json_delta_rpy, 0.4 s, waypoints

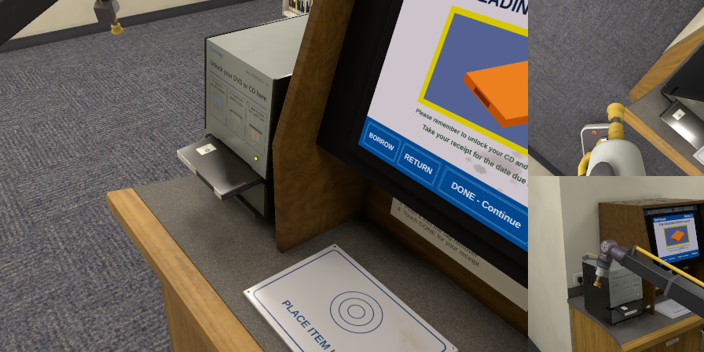R 830 -356 328, 35 4 -94, 14 -99 2, 40. Camera -150 -844 711, 80 14 -59, 18 -98 0

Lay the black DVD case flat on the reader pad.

{"arm": {"position": {"x": -88.0, "y": -121.6, "z": -70.0}, "rotation": {"roll": -27.0, "pitch": -2.7, "yaw": 10.8}}}
